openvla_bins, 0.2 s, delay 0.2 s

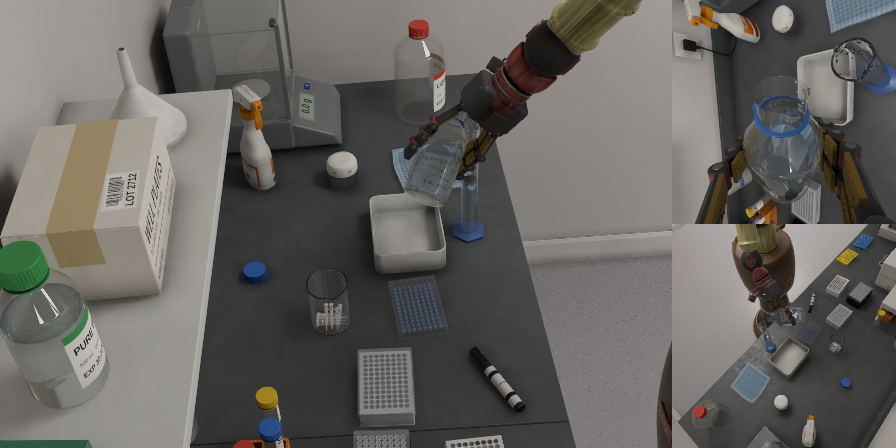R 160 -107 1444, -57 55 62, 82 40 40, 70. Camera 1132, -8 -74 -66

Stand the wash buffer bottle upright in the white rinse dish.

121 126 140 152 139 119 119
